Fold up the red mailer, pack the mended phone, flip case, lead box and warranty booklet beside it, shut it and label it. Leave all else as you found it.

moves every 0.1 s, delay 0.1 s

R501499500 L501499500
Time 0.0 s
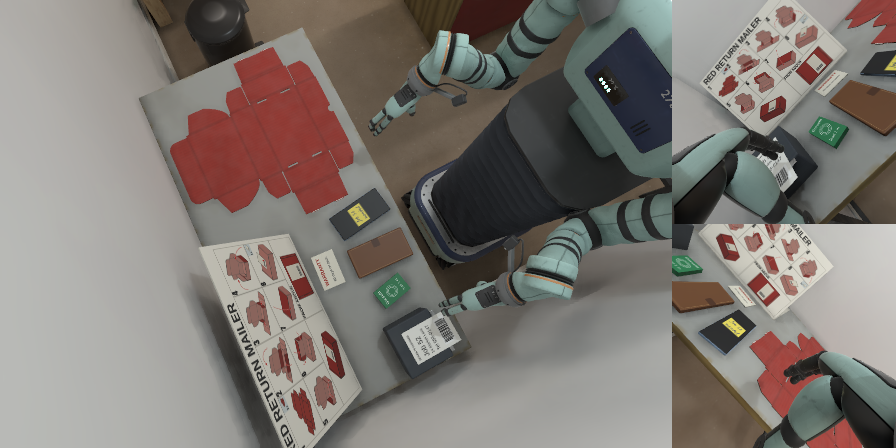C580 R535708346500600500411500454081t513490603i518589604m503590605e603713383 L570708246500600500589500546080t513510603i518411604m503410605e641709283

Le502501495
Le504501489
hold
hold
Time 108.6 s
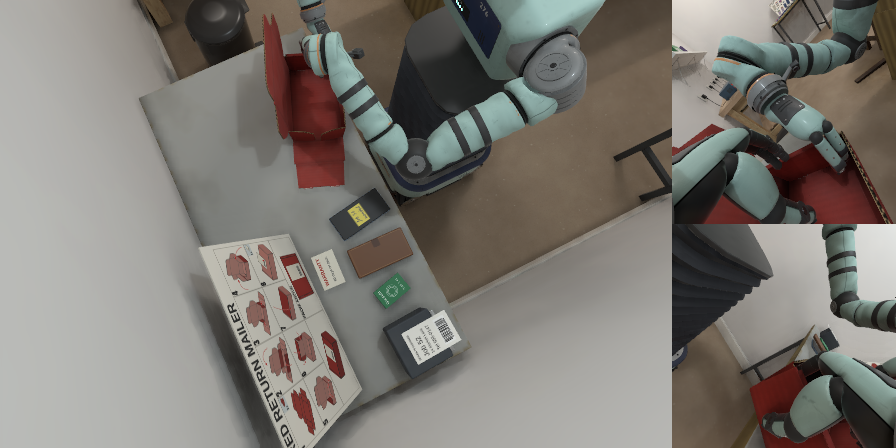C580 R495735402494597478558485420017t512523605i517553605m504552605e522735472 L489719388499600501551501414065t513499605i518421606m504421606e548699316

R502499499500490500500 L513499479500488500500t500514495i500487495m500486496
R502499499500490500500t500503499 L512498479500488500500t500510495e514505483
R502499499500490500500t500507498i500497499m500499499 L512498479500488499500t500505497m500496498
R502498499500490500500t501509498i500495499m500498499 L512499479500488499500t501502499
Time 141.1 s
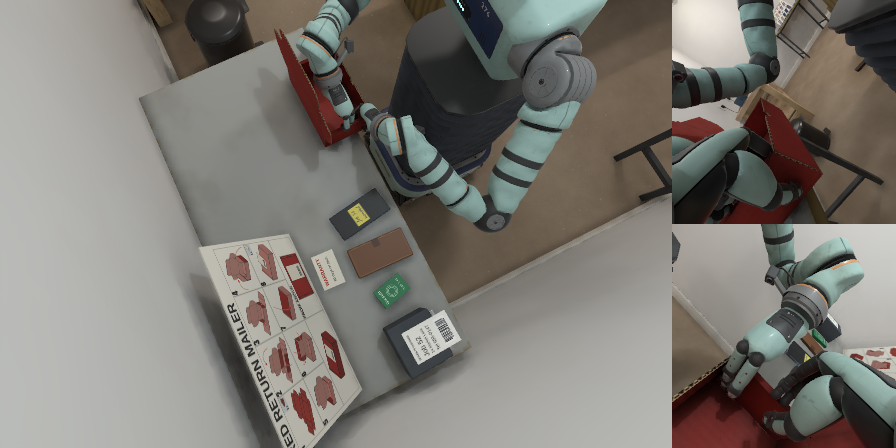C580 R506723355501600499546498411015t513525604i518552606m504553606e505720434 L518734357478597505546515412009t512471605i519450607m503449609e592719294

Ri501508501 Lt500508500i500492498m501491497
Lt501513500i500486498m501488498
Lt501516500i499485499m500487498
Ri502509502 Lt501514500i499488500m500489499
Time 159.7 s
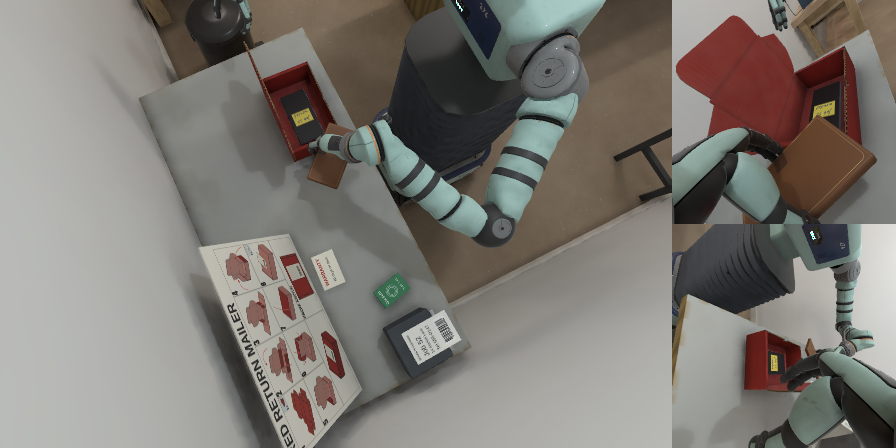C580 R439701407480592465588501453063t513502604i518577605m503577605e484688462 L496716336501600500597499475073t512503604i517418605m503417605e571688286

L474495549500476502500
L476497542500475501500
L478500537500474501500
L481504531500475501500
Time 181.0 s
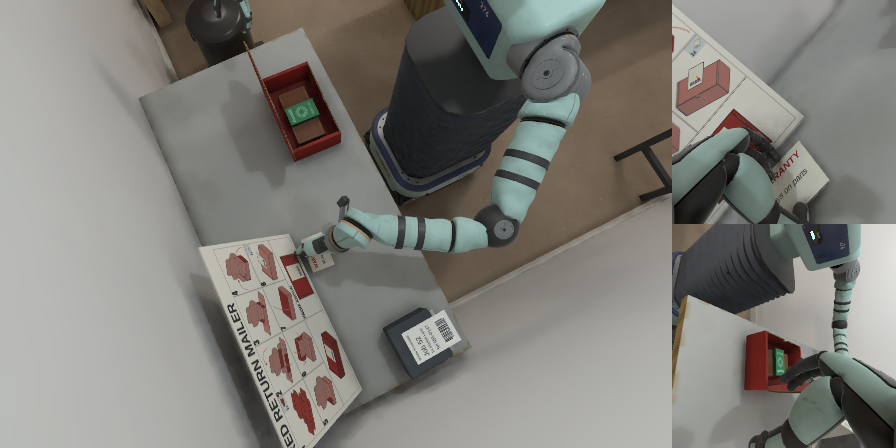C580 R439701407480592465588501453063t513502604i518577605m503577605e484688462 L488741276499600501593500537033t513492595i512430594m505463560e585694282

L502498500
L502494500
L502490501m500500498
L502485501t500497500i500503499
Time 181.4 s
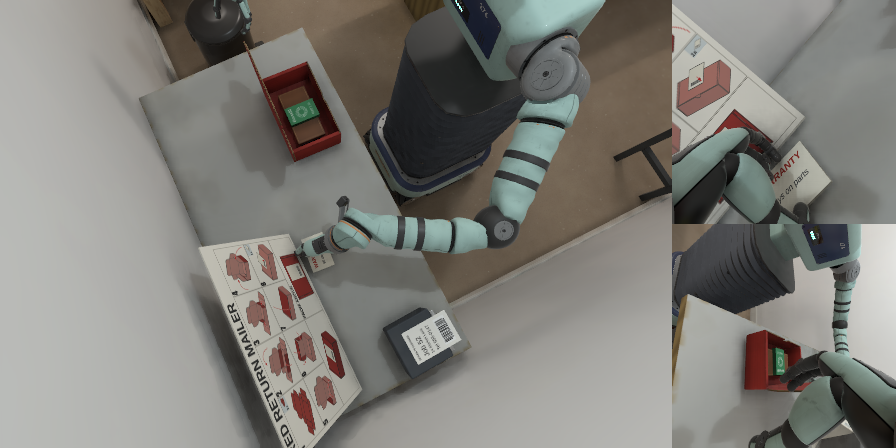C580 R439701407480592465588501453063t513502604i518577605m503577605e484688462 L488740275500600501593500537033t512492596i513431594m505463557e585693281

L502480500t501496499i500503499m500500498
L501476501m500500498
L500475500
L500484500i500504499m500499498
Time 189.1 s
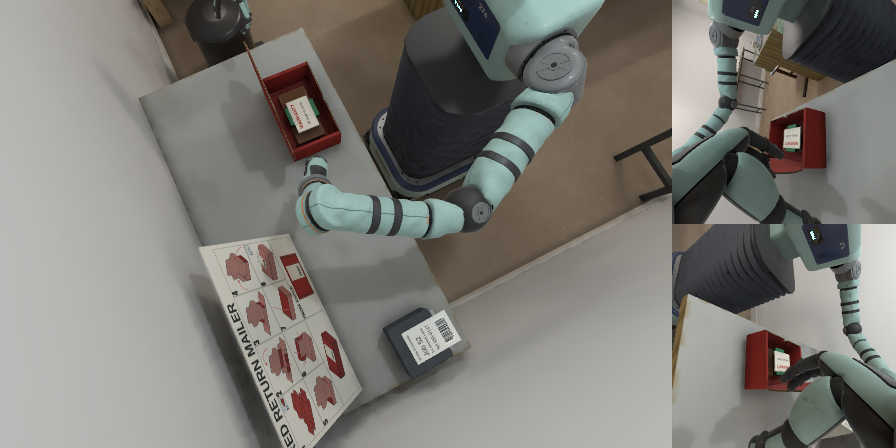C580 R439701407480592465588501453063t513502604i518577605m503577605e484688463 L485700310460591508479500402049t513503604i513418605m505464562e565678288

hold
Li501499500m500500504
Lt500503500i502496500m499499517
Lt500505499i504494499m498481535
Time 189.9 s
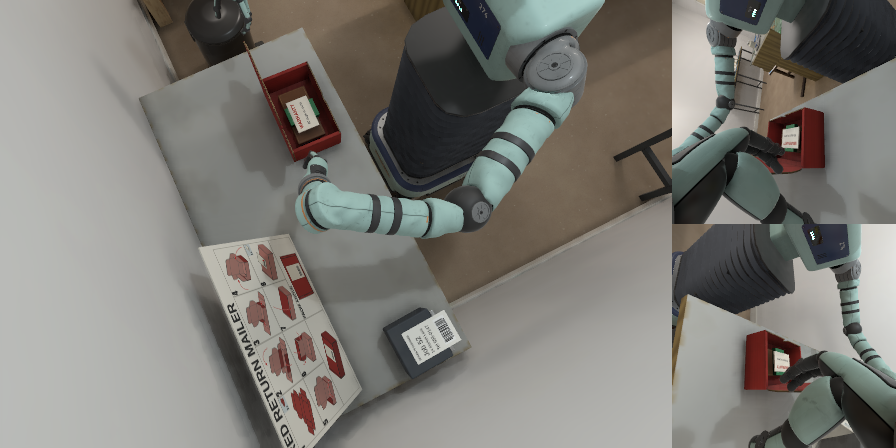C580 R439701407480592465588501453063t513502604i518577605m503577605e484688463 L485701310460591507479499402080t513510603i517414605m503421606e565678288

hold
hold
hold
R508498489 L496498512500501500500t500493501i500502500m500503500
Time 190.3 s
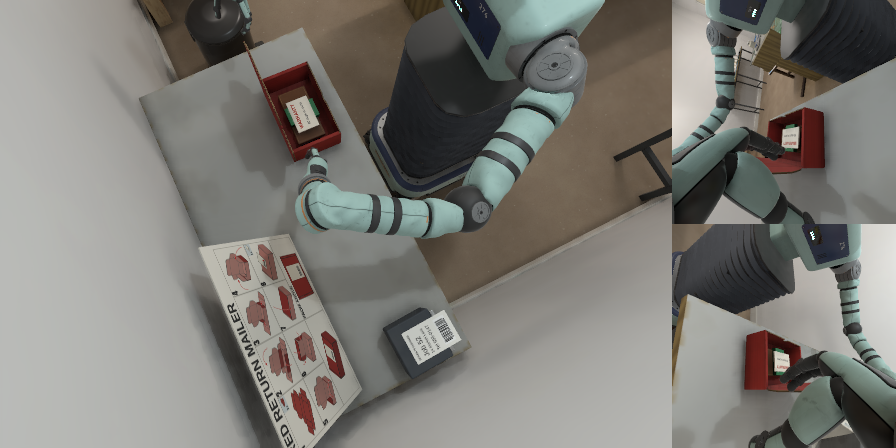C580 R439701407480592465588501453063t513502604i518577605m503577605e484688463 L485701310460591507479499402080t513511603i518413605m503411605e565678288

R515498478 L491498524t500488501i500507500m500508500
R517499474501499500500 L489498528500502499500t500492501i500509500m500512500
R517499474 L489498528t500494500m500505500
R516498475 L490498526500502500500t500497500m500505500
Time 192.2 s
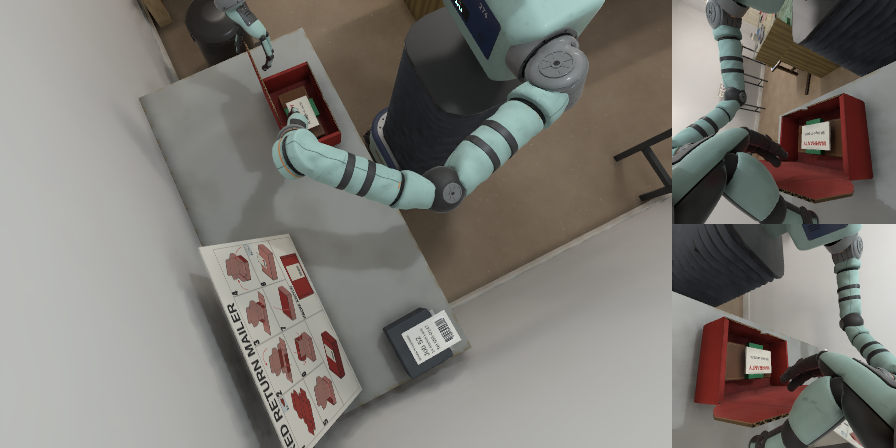C580 R452701384478591466587502450063t513502604i518577605m503577605e485694452 L474700334460591507479498402062t513498604i517423605m503423605e553678298

R505499499497514501500 L502499504501487503500
R508499498495526503500e512530509 L504499507501474506500
R509498500495528503500e514529508 L507499507501471506500
R509498500497526502500e512523506 L507499506501474504500
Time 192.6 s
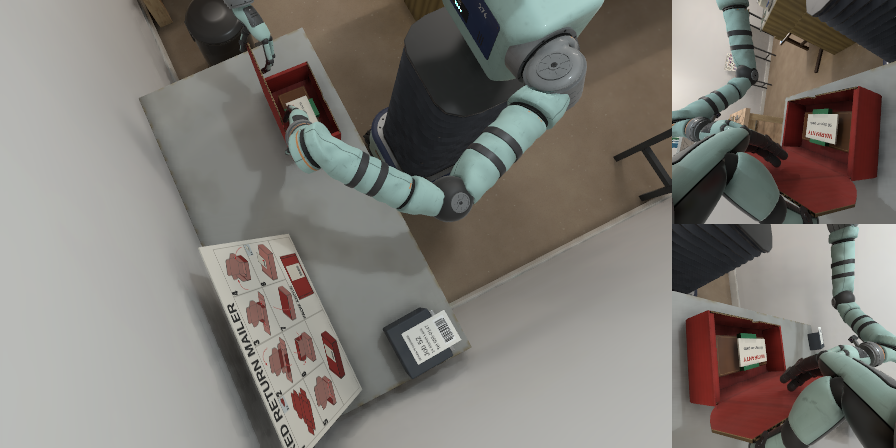C580 R454701383466589470568501427063t513501604i518577605m503577605e489703455 L475701335454589494510499400062t512498604i517423605m504423605e561682292

R509499500498523502500 L506499507501477503500
R508500499498520501500t501501500 L505499507501480502500
R508499498499519500500 L504499507501482501500
R509499497499518500500 L504499508501482500500t503499500
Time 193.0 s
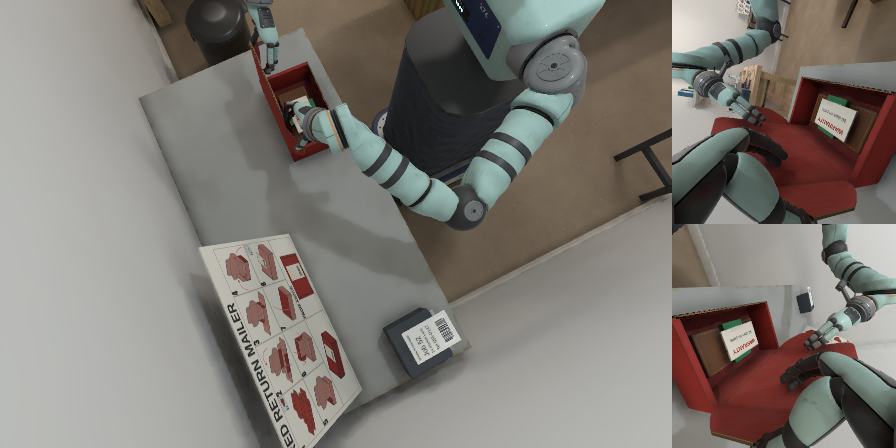C580 R457701383456588480541500409062t511501604i518577605m504576605e493709458 L477701338456588481540500408061t510498604i517423605m504425605e564681289

R509499496499516500500t503502501 L503498509501483500500m498498500
R508499495500515499500t504502501m499502500e503504494 L502498510501484500500t504499500
R508499493500514498500m499503500 L501498511501486500500m498497500
R509498492500513498500 L500498512501487499500t504500501m498496500
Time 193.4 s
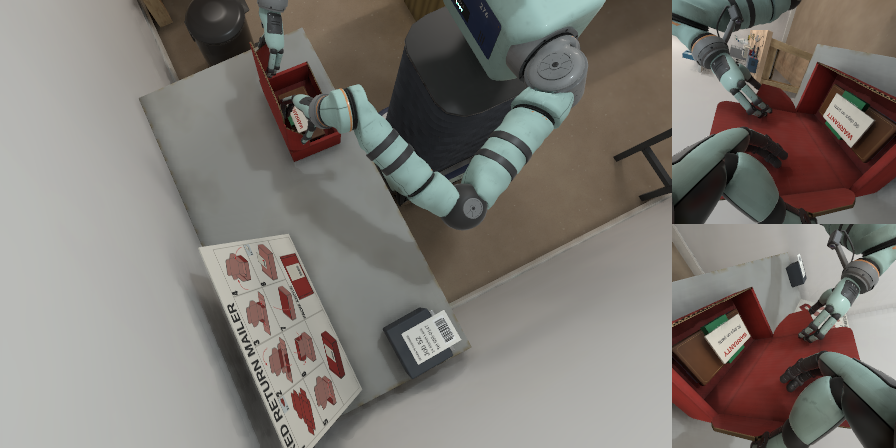C580 R460701381454588491519499402061t511502605i518577605m504574605e494710456 L478701341462588472561501421061t511498604i517423605m503425605e563679290

R509499491500510499500t504502500m499504500 L499498512501490499500t504500501
R508499491500508500500 L498498512501492500500
R507498491499505500500t504501500m499503500 L497498512501495500500t504498500m499495500
R506498491 L497499511
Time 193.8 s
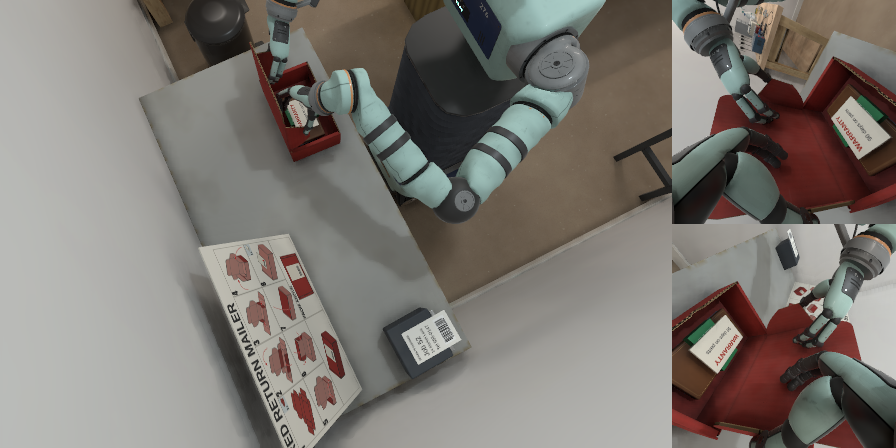C580 R463701377454589496506499400063t513502605i518577605m503578605e493710453 L477700346466589469570502429062t513499605i517423605m503425605e558678293

R505498493500501500500 L498499509t502499500m500499500
R504498495 L499499506t500497500i500502500m500503500
R502498497t502502500 L500498503
Rm500501500 L500498501t500496500i500502500m501503500
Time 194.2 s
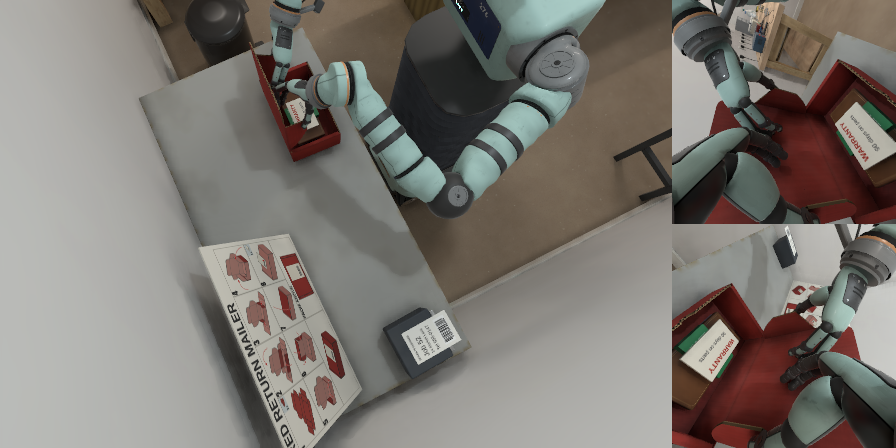C580 R464701375454589497506499400064t514501604i518577605m503578605e493710452 L476701349466589469570502429061t513499604i517425605m503426605e557678295

Rt501503500m500501500 Lt500499500i500499500m501498500
Rm501500500
R503495502500499500500t501501500i500502500m500502500 L503495500t500500501i500497500m500496500
R508480511500495500500m500501500 L514480498499504500500t500500501i500497500
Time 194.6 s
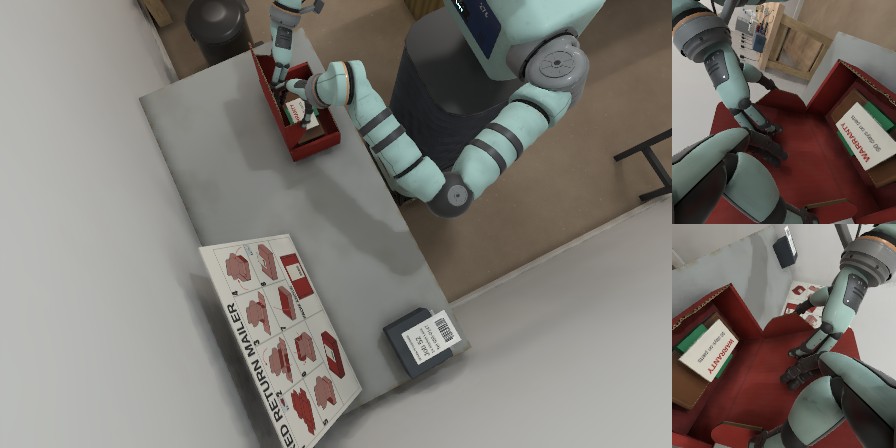C580 R465701375454589496506499400064t514501604i518577605m503578605e493709452 L476700348466589469570502429064t512500604i517424606m504424605e557678295

R512465518499494501500e489481510 L524465492500507500500m500498500
R510468509495505499500t500501500e492485502 L523470476509502498500
R504478495491517496500t499499500e496492491 L516483458518496495500
R501484486490522494500t498499500e498495485 L512492448521493493500
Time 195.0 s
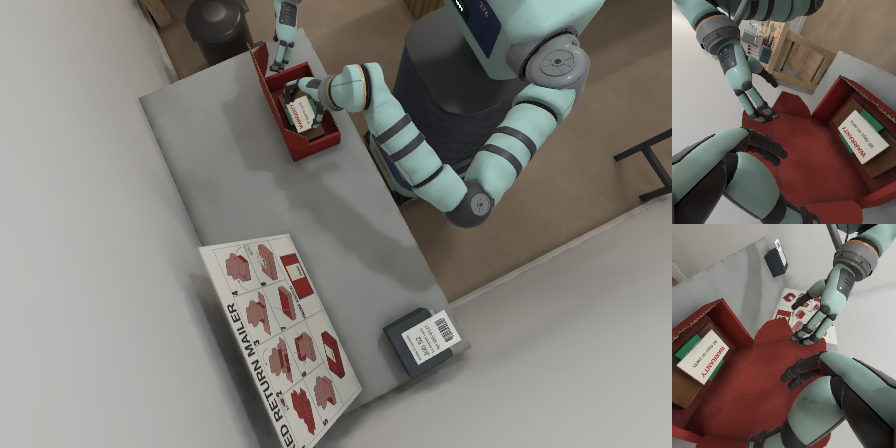C580 R468689378456589493499491400065t514501604i518578605m503579605e489703453 L485689339468593482568509427065t512499605i517422606m504422605e567673286

R500485485489523494500e498495484 L511493447522491493500t500501499
R500485487489524495500t499499500e499495484 L512492449522491493500
R501484489489524495500e499494482 L513491450521492493500
R502484489488523495500 L513491450521492494500
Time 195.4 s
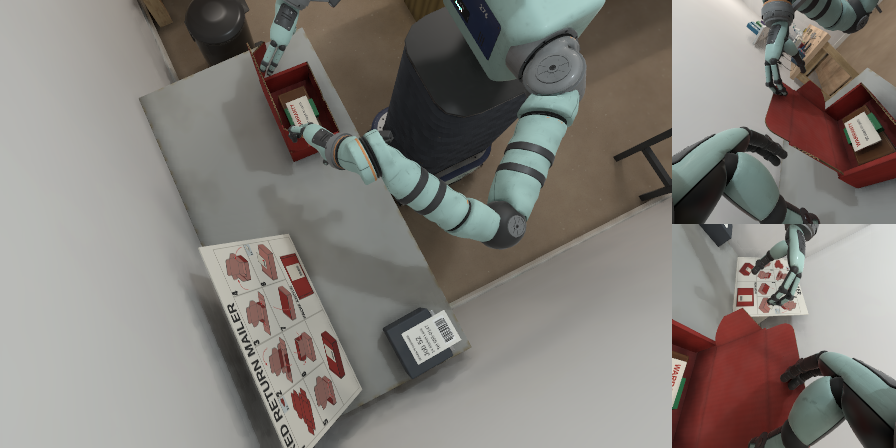C580 R468682371462592493458476412066t513500604i518578605m503579605e489700446 L491686314480597514579525444066t512500604i517422606m504422605e582675279

R501485488488523495500 L511493454520492494500
R500485488489523495500 L507496472512495496500
R500485488489523495500
R500485488489523495500 L500498501
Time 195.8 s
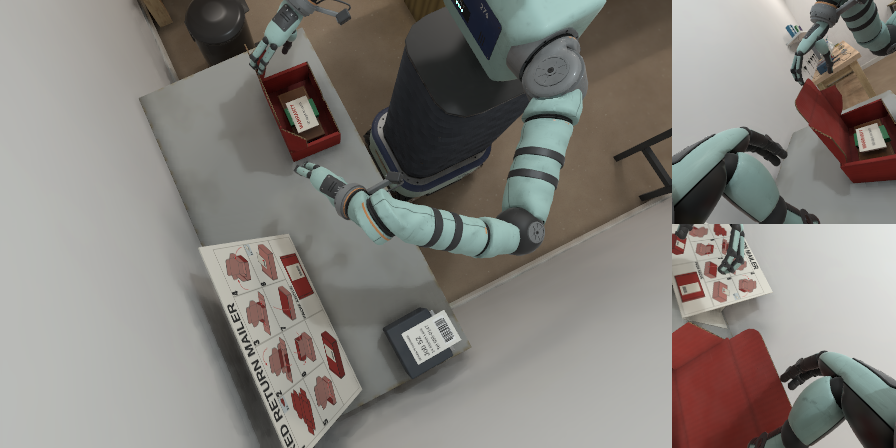C580 R468677365466594490432468434066t513500604i518578605m503579605e489696436 L493685304483594528584529453066t512500604i517422606m504422605e587676277

R499485487489522495500
R493489482491518496500 L501498502
R488492478493513498500
R491495486496507499500
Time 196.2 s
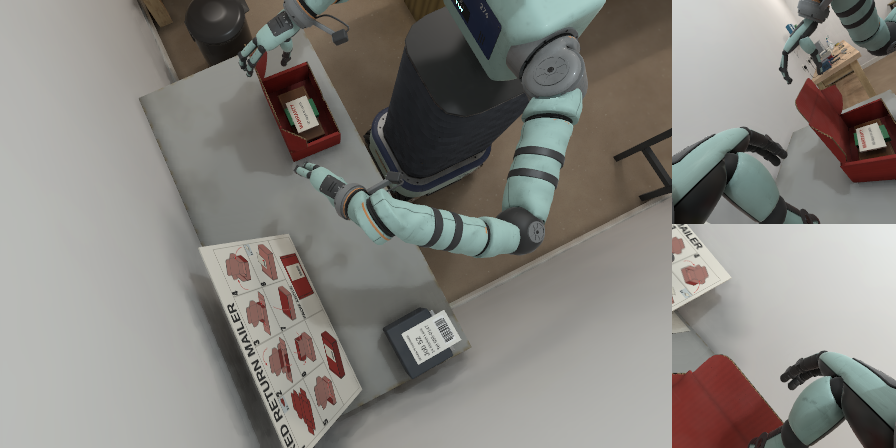C580 R464672357469594487415466460066t513500604i518579605m503579605e491691425 L493685304483595527584529453066t512500604i517422606m504422605e587676277

R497497497
hold
hold
hold
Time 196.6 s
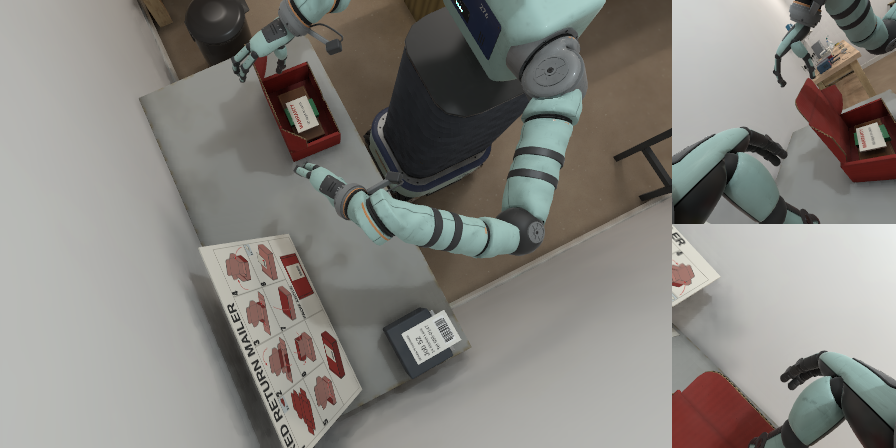C580 R463672356469594486414466462066t513500604i518579605m503579605e491690424 L493685304483595527584529453066t512500604i517422606m504422605e587675277

R501499501
R501503501t500506500i500495500m500495500 Lt500494500i500504500m500505500
R501510502
R501515502t500506500i500495500m500495500 Lt500494500i500504500m500505500
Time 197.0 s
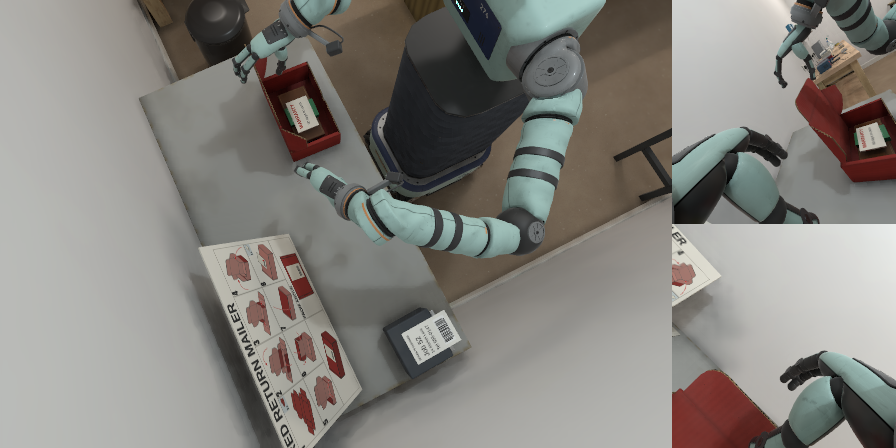C580 R464674356469594486414466461059t513504604i518575605m503575605e491692425 L493685304483595527584529453059t512496604i517425606m504425605e587676277

R501515502500501500500t500506500i500495500m500495500 Lt500496500i500504500m500504500
R501514502t500505500i500495500m500495500 Lt500499500i500499500m499500500
R501514502t500505500i500495500m500495500 Lt500492500i500504500m500502500
R501510502t500505500i500495500m500495500 Lt500498500i501501500
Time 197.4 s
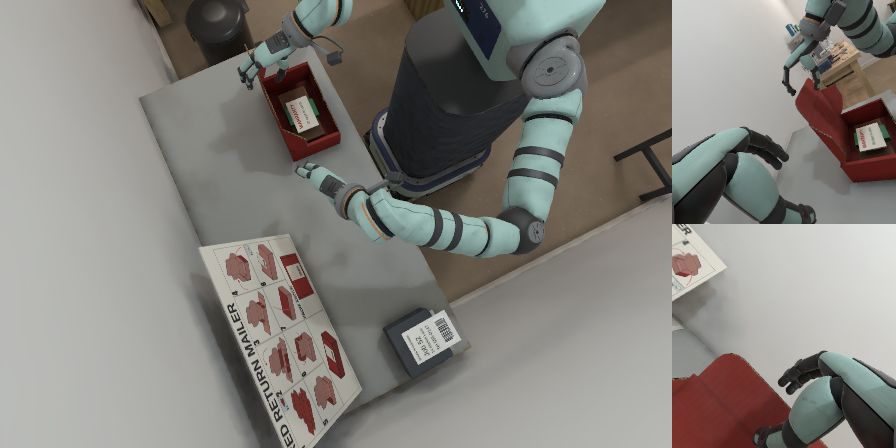C580 R464682356469594486414466462047t513510604i518569605m503570605e492696427 L493685304483595527584529453052t513492604i517427606m503428605e587675277

R501504502t500504500i500495500m500495500 Lt500495500i500503500m500502500
Rt500504500i500495500m500495500 Lt500502500i500501500
Rt500504500i500495500m500495500
Rt500504500i500495500m500495500
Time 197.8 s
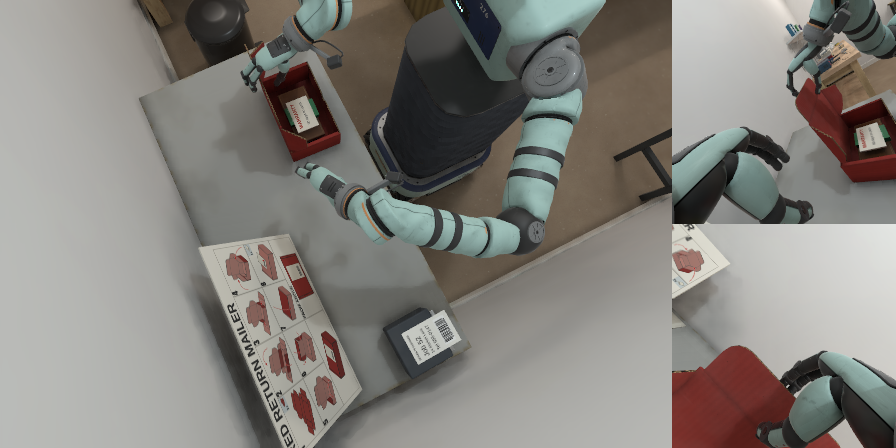C580 R464683356469594486414466462036t513514604i518563605m503564605e492697428 L493685304483595527584529453048t512491604i517429606m503430605e587675277

Rt500504500i500495500m500495500
Rt500504500i500495500m500495500
Rt500504500i500495500m500495500
Rt500504500i500495500m500495500
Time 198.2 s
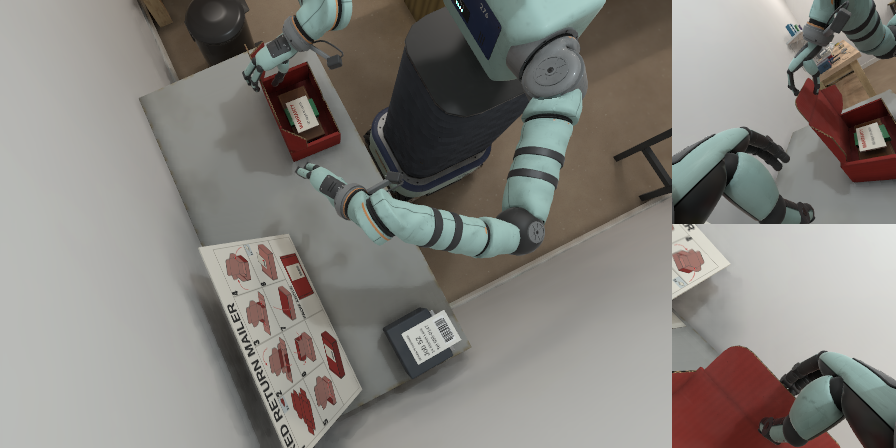C580 R464683356469594486414466462026t513519604i518557605m503557605e492697428 L493685304483595527584529453049t512491604i517429606m503430605e587676277

Rt500504500i500495500m500495500
Rt500504500i500495500m500495500
Rt500504500i500495500m500495500
Rt500504500i500494500m500495500
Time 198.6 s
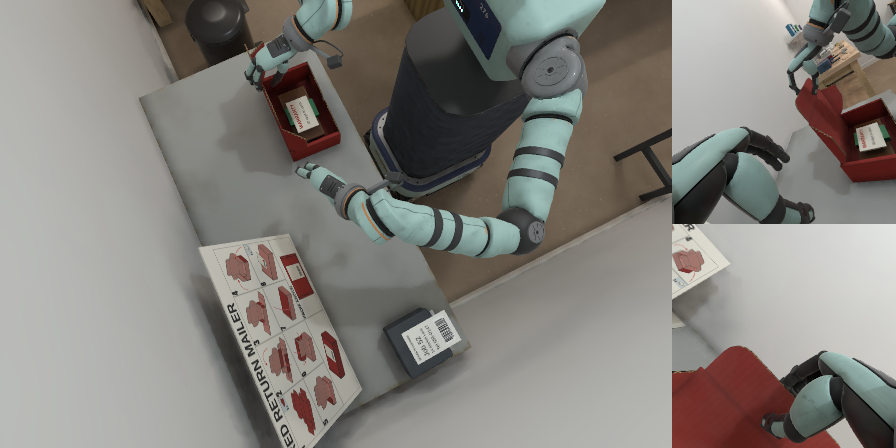C580 R464683356469594486414466462015t513523604i518551606m503551605e492697428 L493685304483595527584529453049t512492604i517429606m503430605e587676277

Rt499504500i500494500m500495500
Rt499505500i500494500m500495500
Rt500505500i500494500m500495500
Rt500505500m500495500
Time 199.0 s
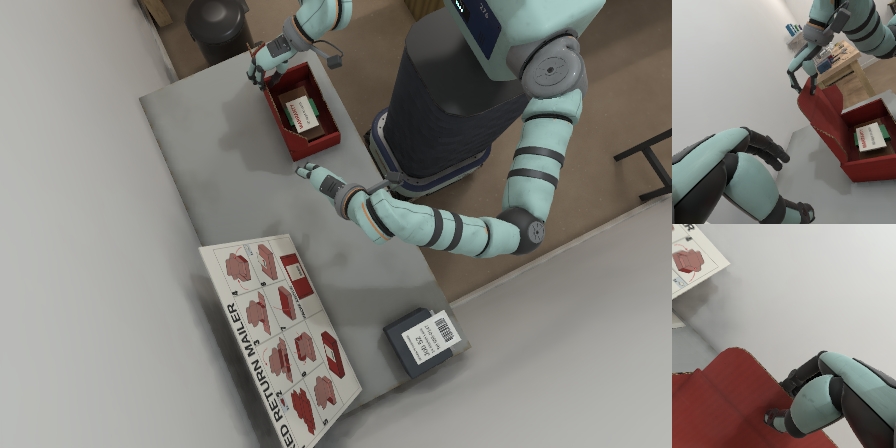C580 R464683356469594486414466462003t513529605i518544606m503545606e492697428 L493685304483595527584529453049t512492604i517429606m503430605e587676277

Rt500505500
Rt501510497i499492497m500498498
Rt502520491i498487494m501495496
R503500503497500506500t504527486i498483491m501493495
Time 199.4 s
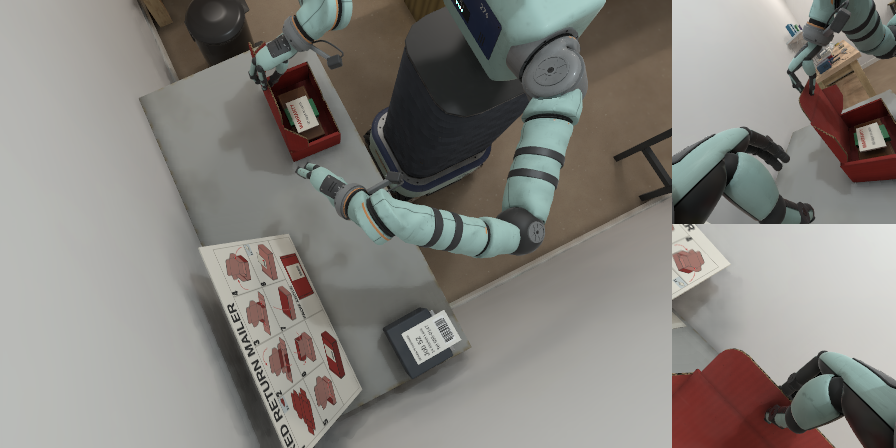C580 R464683356469594487414466462000t512529605i518541605m504542604e492697428 L493685304483595527584529453049t512492604i517429606m503430605e587676277

R508501505493500517500m500495497
R512503507490500524500i497486492
R514504508488499526500t503525488m500494497e495509533
R514506507488499526500t503524489i498484492e495506532
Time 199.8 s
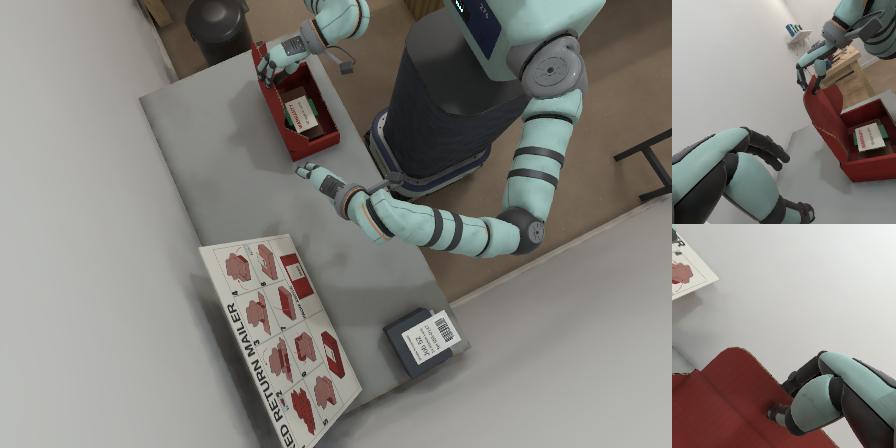C580 R467684358442577475429437469000t513532604i518542605m503543604e491702438 L493685304483595527584529453049t512492604i517429606m503430605e587675277

R513509507489500526500e497505527
R512512507489500526500e499506523
R512515506489499526500e500506520
R511519506489499526500e502507515
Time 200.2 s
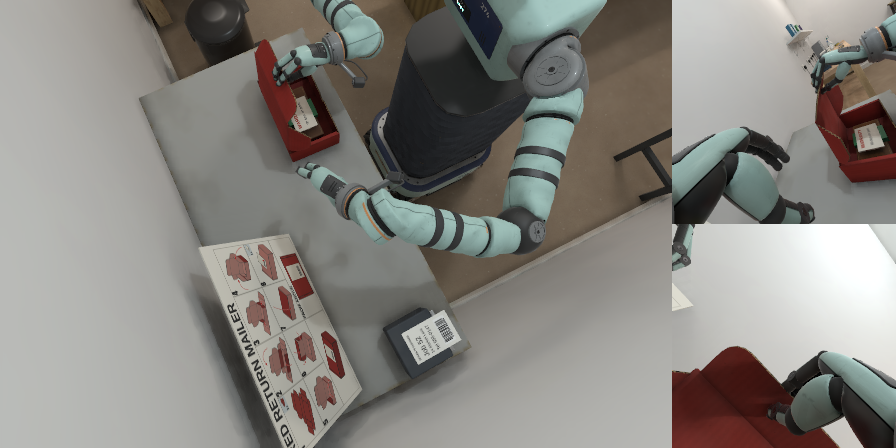C580 R473687360416539463464408484000t513534603i518543606m504544605e491705448 L493685304483595527584529453049t512492604i517429606m503430605e587676277

R510523506488500526500t503521490i497481491m500491495e504510510
R507528505489500526500e507513505
R504534503489500526500e510517500
R502530502492499520500
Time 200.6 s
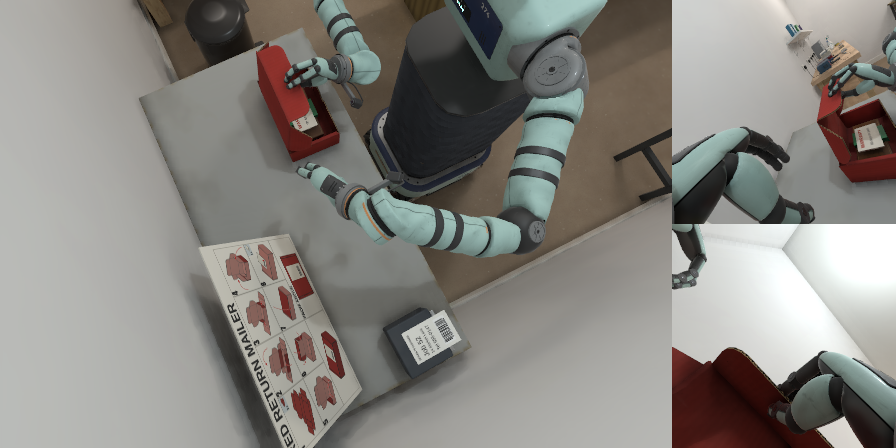C580 R476696362408502460498400500000t513533604i519543606m502544605e494710450 L493685304483595527584529453049t512492604i517429606m503430605e587676277

R501517502497499509500
R499508501500500501500t503522489i497480490m502490495
hold
hold
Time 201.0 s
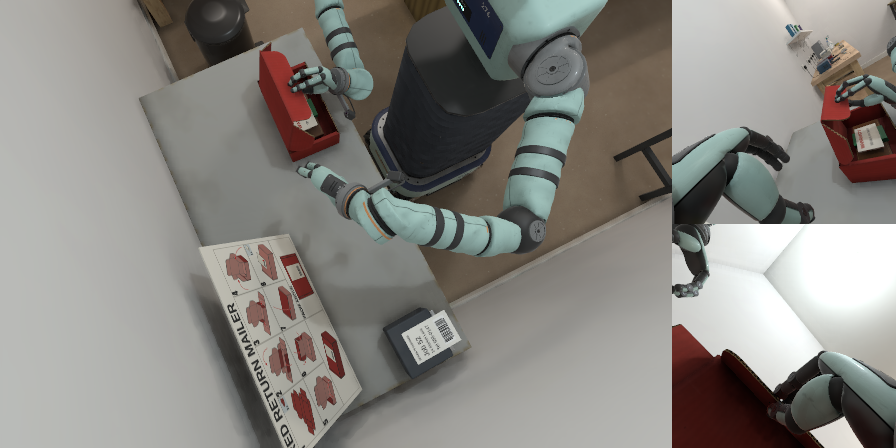C580 R477699362409491460509400504000t513534603i518545606m504546605e495712450 L493685304483595527584529453049t512492604i517429606m503430605e587676277

hold
hold
L499499501
L498499501
hold
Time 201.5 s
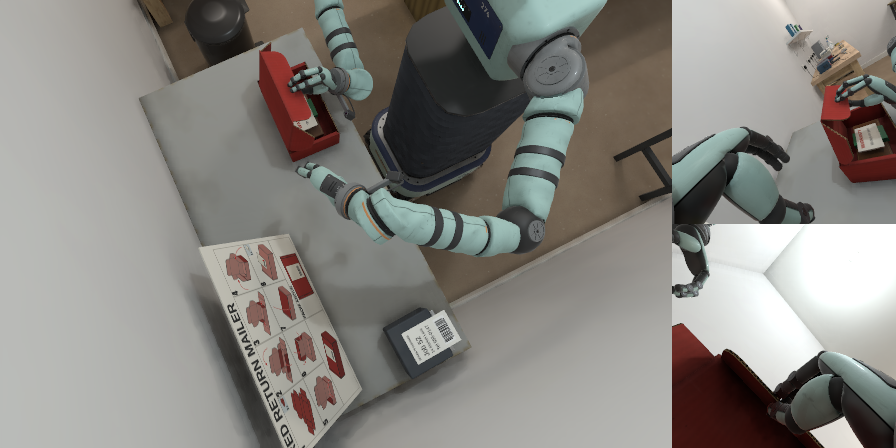C580 R477699362409491460508400504000t513534603i518546606m504547606e495712450 L493685304483595527584529453049t512492604i517429606m503430605e586676277

hold
hold
R498496500503500492500t501511496i499489496m500494498
R499487500506500486500t500501500i500500501m500499500
R500482501508500483500t500499500i500501500m500501500
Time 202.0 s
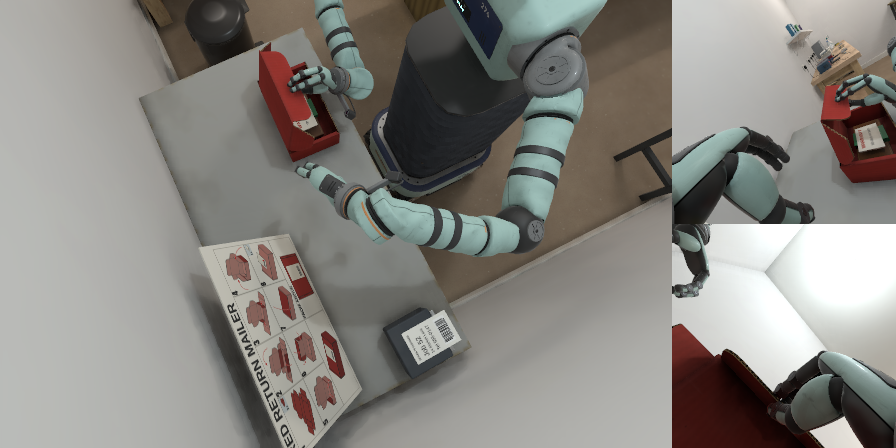C580 R477697362409498460502400501000t513533603i519546606m504546605e494711451 L493685304483595527584529453049t512492604i517429606m503430605e586676277

R501480501509500481500t500499500i499502500m500503500e494490501
R502477502509500478500t500498500i500502500m500503500e496492497
R503475502510500476500t500497500i500502500m500503500e499497492
R504475502511500474500t500491501i500513500m500508500e502501485
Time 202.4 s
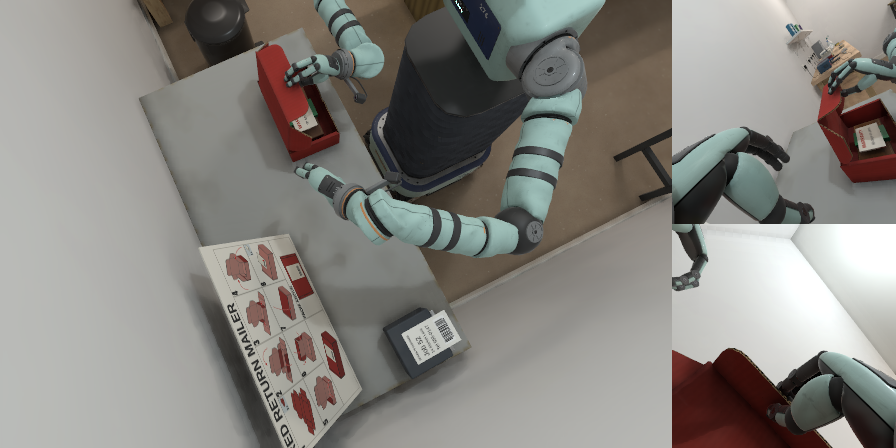C580 R477690362413531462471405487005t513532604i518549607m504549606e492708449 L492685304483595527584529453049t512492604i517429606m503430605e587676277

R503475503512500474500t500485501i499515499m500512500e505503477
R499477505512497476500t500481501i499516499m500515500e504501480
R495479508511493479500t500483500i500513498m500515499e500496488
R487482513510486483500t500490500i500508499
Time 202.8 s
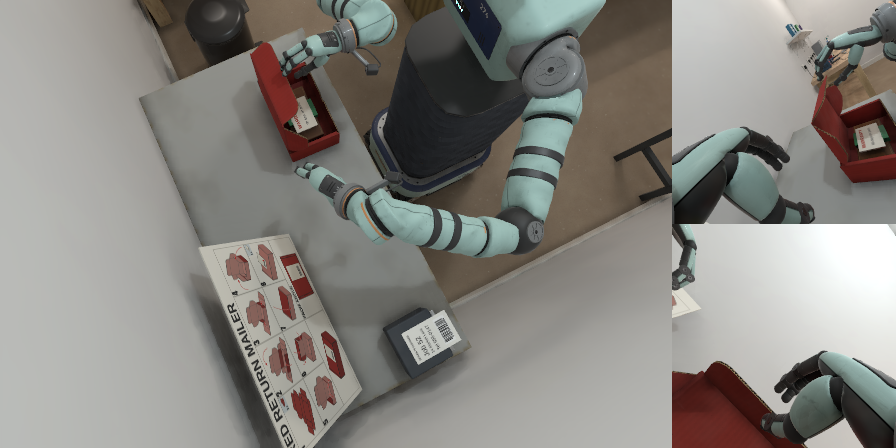C580 R477681363433567468440426470036t513515605i518565606m504563606e494708441 L493685304483595527584529453049t512492604i517429606m503430605e587676277

R479486518510480486500 L498498505
R475488521509477487500 L487495520
R473489522508476488500 L476492535
R471491522507475488500 L471491541499500499500
